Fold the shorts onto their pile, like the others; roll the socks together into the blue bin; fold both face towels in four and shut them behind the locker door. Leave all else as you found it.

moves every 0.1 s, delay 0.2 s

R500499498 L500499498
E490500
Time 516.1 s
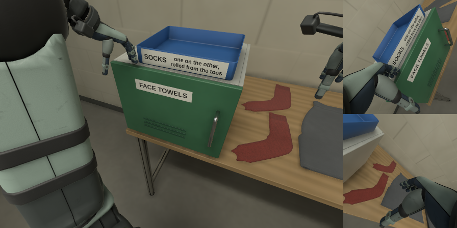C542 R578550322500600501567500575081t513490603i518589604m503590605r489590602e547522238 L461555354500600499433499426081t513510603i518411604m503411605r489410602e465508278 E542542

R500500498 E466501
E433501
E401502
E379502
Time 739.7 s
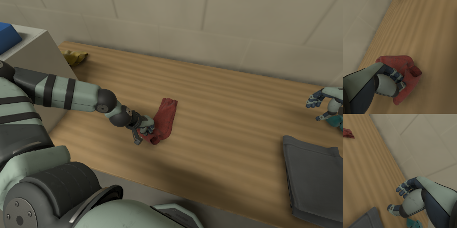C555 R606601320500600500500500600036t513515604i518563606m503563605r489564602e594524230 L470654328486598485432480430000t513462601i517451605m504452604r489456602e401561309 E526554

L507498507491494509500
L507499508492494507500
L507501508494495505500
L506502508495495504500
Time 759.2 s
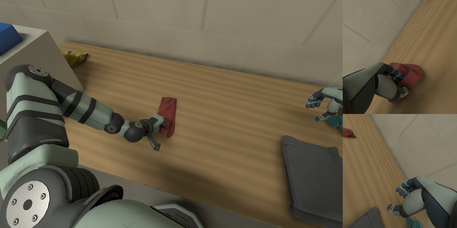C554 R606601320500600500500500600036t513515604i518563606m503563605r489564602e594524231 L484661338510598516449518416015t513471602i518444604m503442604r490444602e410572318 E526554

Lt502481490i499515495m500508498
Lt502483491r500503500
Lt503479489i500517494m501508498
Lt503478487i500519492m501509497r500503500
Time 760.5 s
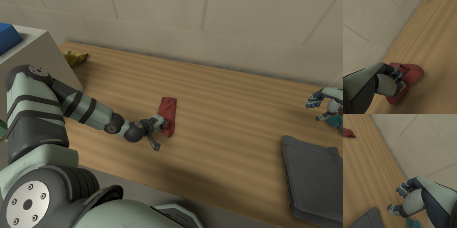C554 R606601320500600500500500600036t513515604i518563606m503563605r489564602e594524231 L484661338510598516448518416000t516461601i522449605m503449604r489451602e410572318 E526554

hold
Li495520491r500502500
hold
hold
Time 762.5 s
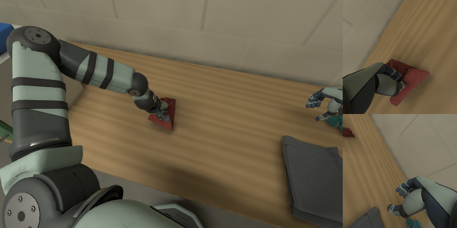C555 R605601319500600500500500600036t513515604i518563606m503563605r489564602e594524230 L485650345492598481457479412000t514461601i515448605m504450605r489454603e426552321 E526554

L503498512492493503500
L503500512493493502500
L502501513494493502500
L502502514495493502500
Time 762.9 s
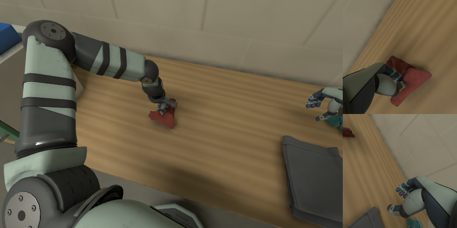C555 R605601319500600500500500600036t513515604i518563606m503563605r489564602e594524230 L486648350488593466469464412000t514461601i515448605m504450605r489454603e434549322 E526554

L502503513496493501500
L502504512498493501500
L502504510500493500500
L502505508503494499500
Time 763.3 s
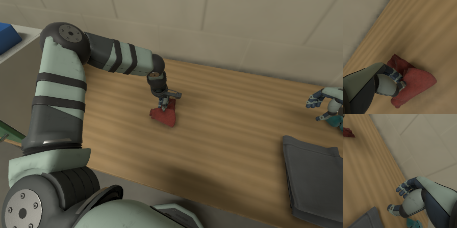C555 R605601319500600500500500600036t513515604i518563606m503563605r489564602e594524230 L487649356490590458479457412000t514461601i515448605m504450605r489454603e440551324 E526554

L501507507507495499500
L501508506509496499500
L501509505509496499500
L500509503507497499500
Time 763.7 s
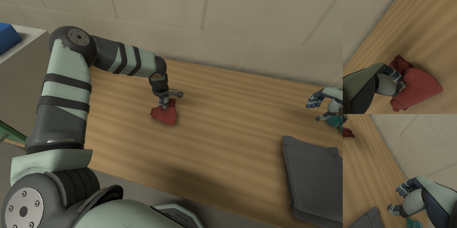C555 R605601319500600500500500600036t513515604i518563606m503563605r489564602e594524230 L488652360494593463486463408000t514461601i515448605m504450605r489454603e443554325 E526554

L500507502505498499500
L500504501503498499500
hold
hold
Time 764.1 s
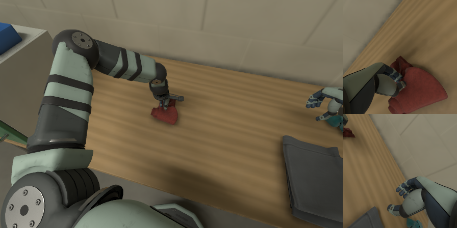C555 R605601319500600500500500600036t513515604i518563606m503563605r489564602e594524230 L489656362497596472490472404000t514461601i515448605m504450605r489454603e443556326 E526554

hold
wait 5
L499500500503501500500
L500500502505501500500
L500500503508501499500i501523490
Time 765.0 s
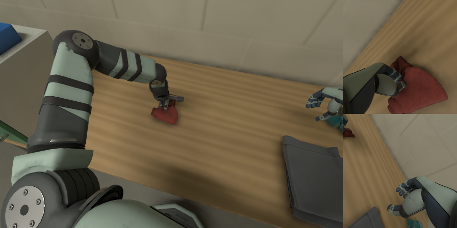C555 R605601319500600500500500600036t513515604i518563606m503563605r489564602e594524230 L489656362497596474490474404000t514461601i515448605m504450605r489454603e443556326 E526554

L500500504510501498500
L500500504511502498500r500501499
L501500504511502499500
L501500503507501500500t501481490i499518493m500508497r500500499
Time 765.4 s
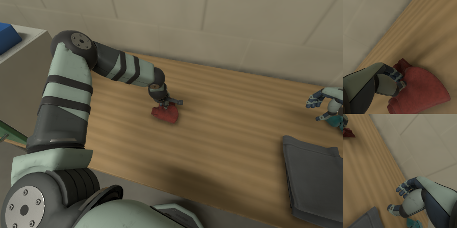C555 R605601319500600500500500600036t513515604i518563606m503563605r489564602e594524230 L489657364498599485488485402000t515461601i517449605m504450605r489454603e442556326 E526554

L500500503503500500500t499498499i500508497m499503499r500496500
L500500503t498511503i500500499m499499500r500494500
L500499502501500499500t498511503i500501500r500496500
L500499502t498515502i500496500m500496500r500494500
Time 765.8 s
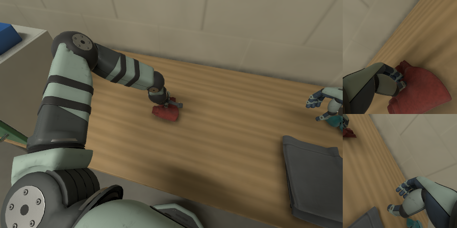C555 R605601319500600500500500600036t513515604i518563606m503563605r489564602e594524230 L489657366499600494487494401000t515462602i517449605m503450605r489452602e442557326 E526554

L499498502501500500500t498510501i500498500m500498500r500498500
L499498501t499511500i500495500m500496500r500495500
L500498501502500500500t499507500i500498500m500498500r500498500
L500498502t500505500i500495500m500495500r500495500
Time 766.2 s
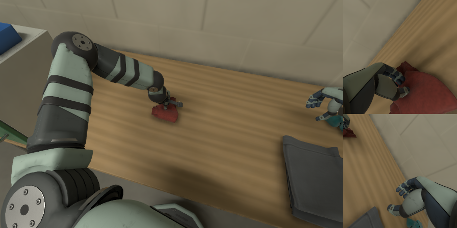C555 R605601319500600500500500600036t513515604i518563606m503563605r489564602e594524230 L489657367499600495486495401017t512477604i518447605m503447605r489447602e442557326 E526554

L500497502501500500500t501499500i500498500m500497500r500497500
L500493503501500500500t501501500i500495500m500494500r500495500
L500490504502500500500t501500500i500497500m500497500r500497500
L500486503502500499500t500503500i500495500m500495500r500495500e496497499
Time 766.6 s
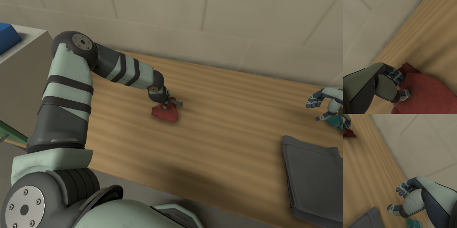C555 R605601319500600500500500600036t513515604i518563606m503563605r489564602e594524230 L490656369499600497486497401026t512481604i518443605m503443605r489442602e442557326 E526554

L500484502503500499500e495495498
L500484498504501499500e494493497
L499485494505502499500
L498485488506503499500
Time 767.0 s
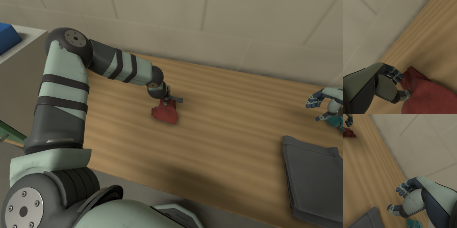C555 R605601319500600500500500600036t513515604i518563606m503563605r489564602e594524230 L490650370500600501486501401033t512483604i518438605m503438605r489437602e440554325 E526554

L497485483506503500500
L497486480505503500500
L497487480504502499500
L497490483503501499500
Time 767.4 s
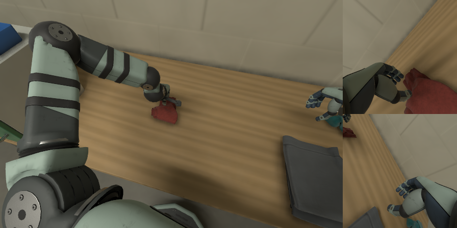C555 R605601319500600500500500600036t513515604i518563606m503563605r489564602e594524230 L489644365501600509482509402034t512484604i518438605m503437605r489437602e436550323 E526554

L498493487503501499500
L499496492
hold
hold
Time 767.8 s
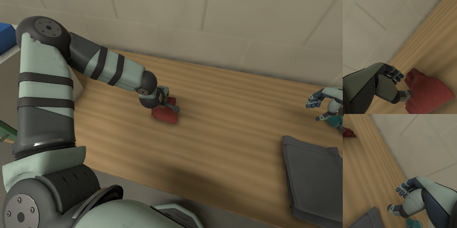C555 R605601319500600500500500600036t513515604i518563606m503563605r489564602e594524230 L488640359503599514480514403034t512484604i518438605m503437605r489437602e433547321 E526554

hold
L498504496500502500500
L496510492501503500500m500501500r500501500
L495516488501504500500
L494520487501506500500t500499500i500501500
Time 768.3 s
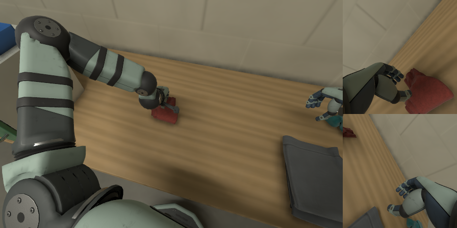C555 R605601319500600500500500600036t513515604i518563606m503563605r489564602e594524230 L488640358503599514479514403034t512484604i518438605m503437605r489437602e433547321 E526554

L495521488502507499500
L496520491502506499500e486520502
L497517495
L498516498501501500500
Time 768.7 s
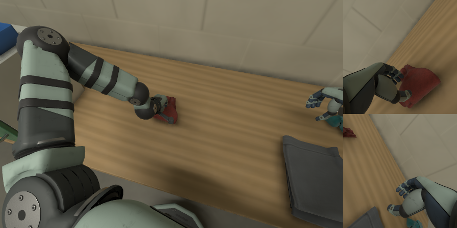C555 R605601319500600500500500600036t513515604i518563606m503563605r489564602e594524230 L486649354505599516471516406033t512483604i518438605m503438605r489438602e429553322 E526554

L500514499
L500513499
L500512499
L500511499
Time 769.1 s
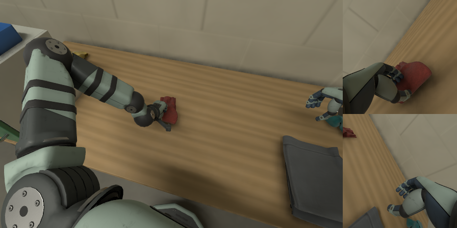C555 R606601319500600500500500600036t513515604i518563606m503563605r489564602e594524230 L486656353505598517469518407032t512483604i518439605m503438605r489438602e428559324 E526554

L500508499
L500506499
L499506499
L499506499m501500501r501500500
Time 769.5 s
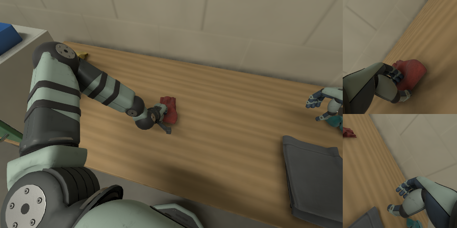C554 R606601320500600500500500600036t513515604i518563606m503563605r489564602e594524231 L486660353506598517469518407032t512483604i517439605m503439604r489438602e429562325 E526554

Li500499501
Lm501499502
Li501499501
hold
Lt500499500i500501500m500500501r500501500
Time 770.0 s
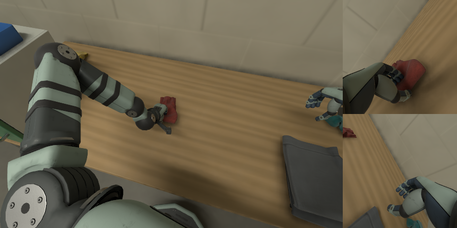C554 R606601320500600500500500600036t513515604i518563606m503563605r489564602e594524231 L486661354506598518469519407031t512483604i517439605m504439605r490438602e430562326 E526554

Lt500494499i500504499m500501500r499505500
Lt501483496i500510498m500504499r499507500
Lt502475492i500514496m500506498
Lt503474490i499516495m500508498r500505500
Lt503479491i499516495m500508499r500505500
Lt503483492i499516495m500508499
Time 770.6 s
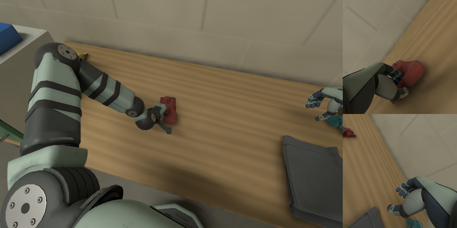C554 R606601320500600500500500600036t513515604i518563606m503563605r489564602e594524231 L486661354506598519469519407014t513470602i518445604m504443603r489443602e430562325 E526554

Lr501504500
Lt503482491i500517494m501508498r501505500
Lt503483492i500516495
Lt503480490i500518494m500509498r500505500
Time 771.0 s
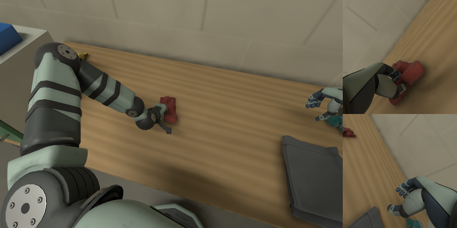C554 R606601320500600500500500600036t513515604i518563606m503563605r489564602e594524231 L486660354506598519469519407005t513465601i517447604m503446604r489446603e429562325 E526554

Lt504477487i499520492m500510497r500505499
Lt504476486i499521491m500511496r501507497
Lt504475485i499521491r501508497
Lt504474485r501506498
Li501522491r500504499
L498506497m501511497
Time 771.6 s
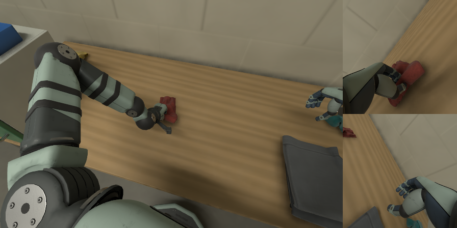C554 R606601320500600500500500600036t513515604i518563606m503563605r489564602e594524231 L486660354506598518469519407004t513465601i516448605m503448604r490451602e429562325 E526554

hold
Lt505473484i500523490m501511496r500504498
Lt505472484m500511496
Lm500512496
hold
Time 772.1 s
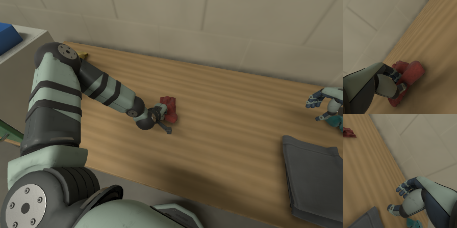C554 R606601320500600500500500600036t513515604i518563606m503563605r489564602e594524231 L486660354506598518469519407004t513465602i517448605m504448604r490452602e430562325 E526554

Lt504471483r501503499
Li497523490m501512495
hold
Li497523489
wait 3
L498504498497501501500
L498502498495501502500
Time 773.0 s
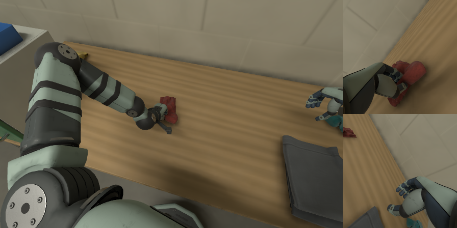C554 R606601320500600500500500600036t513515604i518563606m503563605r489564602e594524231 L486660354506598518469519407004t514466602i519449606m504449605r490453601e430562325 E526554

L499498500494500502500m500512495
L499494501493500502500
L500491502493500502500t504470482m500512495e499492498
L500488503493500503500i497523489
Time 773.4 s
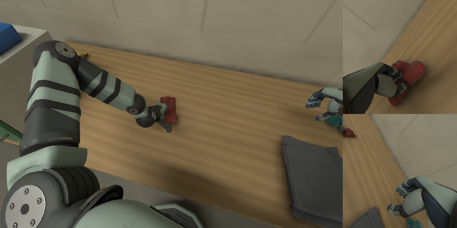C554 R606601320500600500500500600036t513515604i518563606m503563605r489564602e594524231 L486659354504599514468515406004t514466602i519450606m504449605r490453601e430561325 E526554

L501487505492499503500
L501488506492499503500
L502489507491499503500
L502489508490499503500m501512495
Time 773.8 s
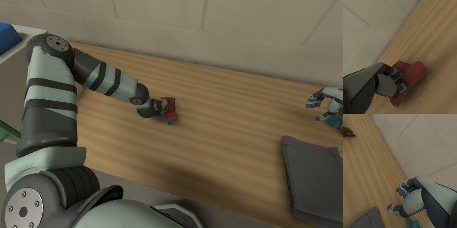C555 R606601319500600500500500600036t513515604i518563606m503563605r489564602e594524230 L486655355501600503468503405004t514466602i519450606m503449605r490453601e430556324 E526554

L502489510489499503500
L502489511489499503500t504469481i497523489m500512495
L503490511489498504500t504468481
L503492512489498504500
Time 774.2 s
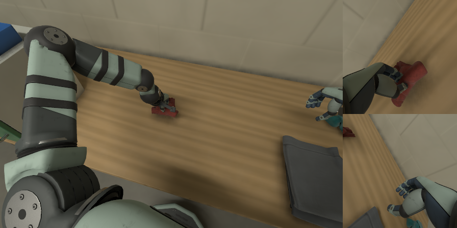C555 R605601319500600500500500600036t513515604i518563606m503563605r489564602e594524230 L487651358496599488469487406004t514467603i519451605m505450605r490453601e433552323 E526554

L503495512490499503500m501512495
L502497512490499503500
L502499512492499503500t504467480i498523489
L503500512495498502500
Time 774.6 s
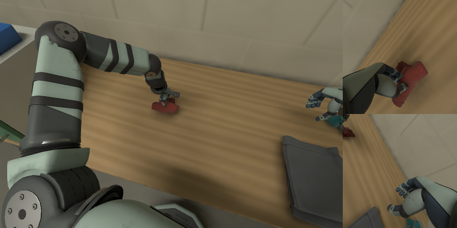C555 R605601319500600500500500600036t513515604i518563606m503563605r489564602e594524230 L488648363492596472473471408004t514468603i519451605m503451605r490454601e439550324 E526554

L503501513496498501500t504466480
L502501513496498501500
L502502512496499501500m500512495
L502502511496499501500
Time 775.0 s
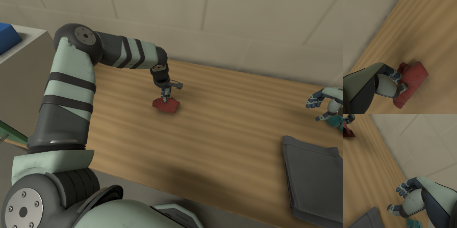C555 R605601319500600500500500600036t513515604i518563606m503563605r489564602e594524230 L489648369489592462476461411004t513468603i517452605m504451605r490454601e447553325 E526554

L502503510500498500500
L502504508504499499500t505465479m499512494
L501506507506499498500
L500508506508499498500
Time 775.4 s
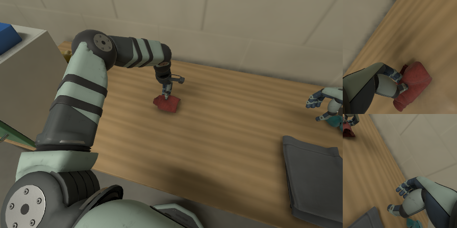C555 R605601319500600500500500600036t513515604i518563606m503563605r489564602e594524230 L490649374489590458478457413004t513468604i517452605m505452605r490454601e453556326 E526554

L500509505508499498500i499523488
L501509504507499498500
L501508503506499499500
L500505501504500499500
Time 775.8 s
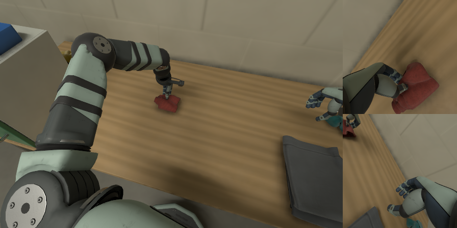C555 R605601319500600500500500600036t513515604i518563606m503563605r489564602e594524230 L491652377492594467478466408004t513468604i517452606m503452605r490454601e451558327 E526554

L499503499
hold
hold
hold
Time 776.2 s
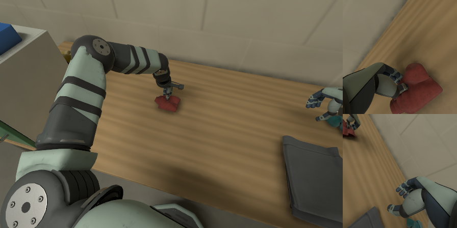C555 R605601319500600500500500600036t513515604i518563606m503563605r489564602e594524230 L491655379494596473478472406004t513468604i518452606m503451605r490454601e450559327 E526554

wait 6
L500500499503500500500
L500500499506500499500
L499501499509500498500
L499501499511499497500e489502500
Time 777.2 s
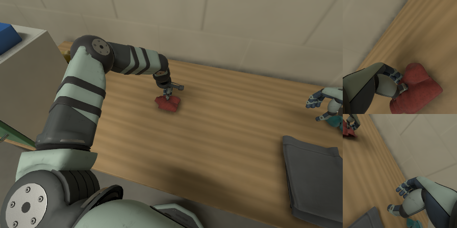C555 R605601319500600500500500600036t513515604i518563606m503563605r489564602e594524230 L492655379494597476478475406004t513468604i518452606m503451605r490454601e450559327 E526554

L500501500512499497500
L500500500511500497500t505466480
L500500501507500498500t503473487i498518492m501510496r500501500
L500500502503500499500t501489496i499508497m501504498r499498501
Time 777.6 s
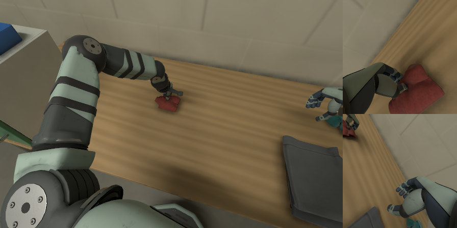C555 R605601319500600500500500600036t513515604i518563606m503563605r489564602e594524230 L492656379498600491478491403004t513468603i518452606m503451606r490454601e446559327 E526554

L501500502t499504500i499497499m500498499r499494501
L500499502501500500500t499502501i499500500m500501499r500498501
L500499502t499505501i499497499m500498499r500496501
L500499502501500500500r500498500
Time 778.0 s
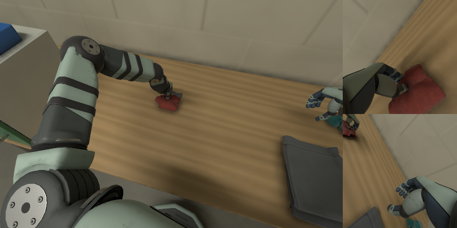C555 R605601319500600500500500600036t513515604i518563606m503563605r489564602e594524230 L492656381499600496478496403008t513470604i518450605m503449606r489450602e444560327 E526554

L501500502502500500500t500507500i500494499m500494499r500495500
L500499502t500503500i500499500m500499500r500499500
L500499502t501505499i500497500m500497500r500496500
L500499502501500499500t501504499
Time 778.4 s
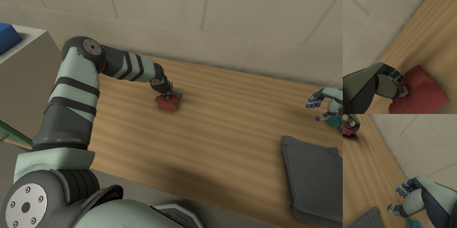C555 R605601319500600500500500600036t513515604i518563606m503563605r489564602e594524230 L492656382499600498478498402017t512476605i517446605m503446605r489447602e445560327 E526554

L501499502t501507499i500495500m500495500r500494500
L500499502501500500500t500504500i500497501m500498501r500498500
L500498502t500506500i500495501m500495501r500495500
L500497501502500500500i500497500m500497500
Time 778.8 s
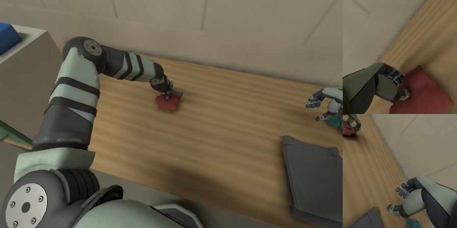C555 R605601319500600500500500600036t513515604i518563606m503563605r489564602e594524230 L493656383500600499478499402026t513482604i517443605m503443605r489442602e445560327 E526554

L500493501t501508500i500494500m500494500r500494500
L500489501502500499500t501503500i500498500m500498500r500498500
L500485501t500503500i500496500m500496500r500496500
L500483501502500500500t500499501
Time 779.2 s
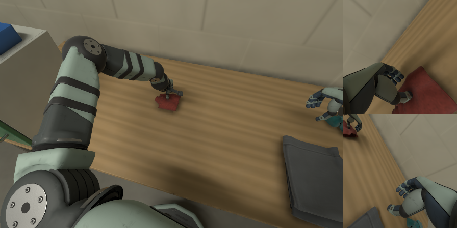C555 R605601319500600500500500600036t513515604i518563606m503563605r489564602e594524230 L493654384500600501478501402037t513488604i517438605m503438605r489437602e445560327 E526554

L500485500502500500500t500502501i500494500m500494500r500494500
L500487499t500499500i500498500m500498500r500498500
L499489497501500499500t500502500i500496500m500496500r500496500
L499490496t499500500i500499500m500499500r500499500
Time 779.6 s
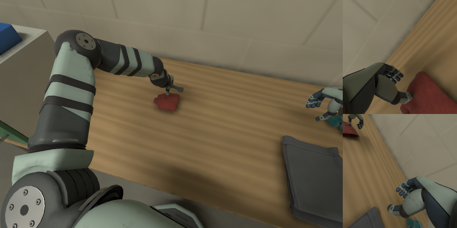C555 R605601319500600500500500600036t513515604i518563606m503563605r489564602e594524230 L493648385500600504478504403043t513489605i517434606m503434606r489433602e444556326 E526554

L498492494501500500500t500504500i500495500m500495500r500496500e495498499
L498492493502500500500t500501500i500499500m500499500r500499500
L498492492t500504500i500496500m500496500r500496500
L498492490501500500500t500501500i500499500m500499500r500499500
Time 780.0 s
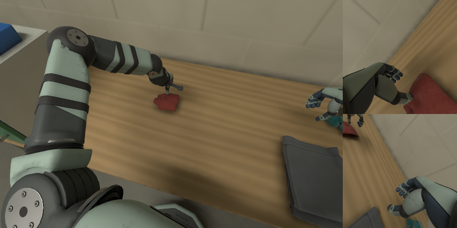C555 R605601319500600500500500600036t513515604i518563606m503563605r489564602e594524230 L493644384501600505478505403048t513491605i517430606m503430606r489430602e441554325 E526554

L497493489501500500500t500505500i500496500m500495500r500495500
L496494488t500502500i500499500m500498500r500498500
L497496487501500500500t500505500i500495500m500495500r500495500
L497496488t500502500i500498500m500498500r500498500
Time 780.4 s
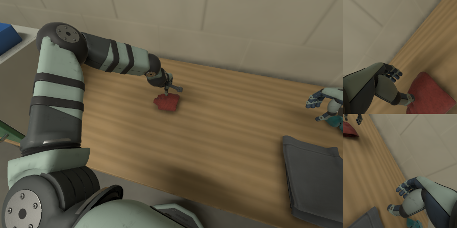C555 R605601319500600500500500600036t513515604i518563606m503563605r489564602e594524230 L492641380501600507478507403054t513494605i517427606m503427606r489427602e439551324 E526554

L497498490501500499500t500505500i500495500m500495500r500495500
L498498493t500507500i500493500m500493500r500493500
L499499496500500500500t500510500i500490500m500490500r500491500
Lt500511499m500489500r500490500
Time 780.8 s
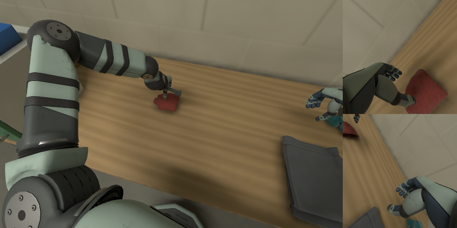C555 R605601319500600500500500600036t513515604i518563606m503563605r489564602e594524230 L491640375502600509478509403065t512500605i518422606m503422606r489421602e436549323 E526554

Li500493498r500492500
L500499499i500496499
hold
hold
